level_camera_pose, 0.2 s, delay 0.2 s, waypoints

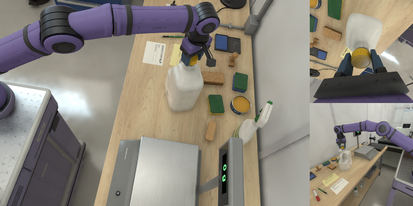R 188 700 555, 0 100 -1, -84 -1 -54, 47. Camera 993, 7 89 46, 100 -7 0
R547675389500600499416499446047

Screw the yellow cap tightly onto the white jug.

R547681388499600499416499445034
